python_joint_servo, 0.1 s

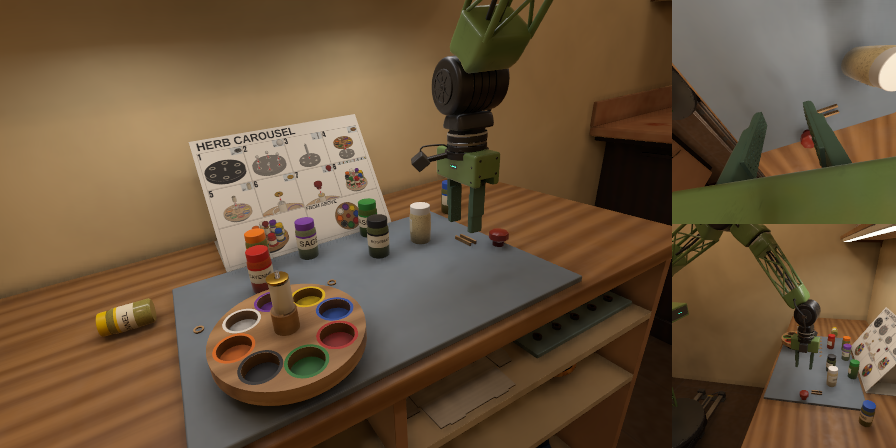R joints 11 57 85 0 38 -92, 963 -176 91, -1 0 -100, 99 -15 -1, 48. Torso joints 816. Base. Camera 512 274 372, 84 -37 -39, -44 -89 -11
arm.servo_j([0.193, 1.000, 1.488, 0.004, 0.661, -1.614])
arm.gripper.move(0.048)
torso.move(0.816)
base.move(0.000, 0.000, 0.000)

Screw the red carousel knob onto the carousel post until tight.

arm.servo_j([0.245, 1.033, 1.435, 0.001, 0.681, -1.856])
